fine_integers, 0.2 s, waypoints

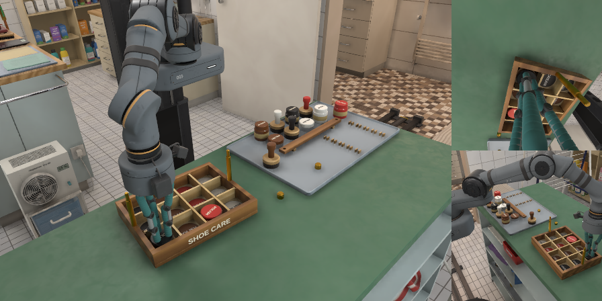R 562 -372 51, -1 0 -100, -59 -81 0, 15. Base. Camera 1102 -609 602, -66 53 -53, 65 76 -5
56223,-37154,5102,-29857,9701,118,1544,0,0,0

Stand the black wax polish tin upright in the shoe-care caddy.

55705,-36658,5092,-29846,9639,30,1593,-1,58,1
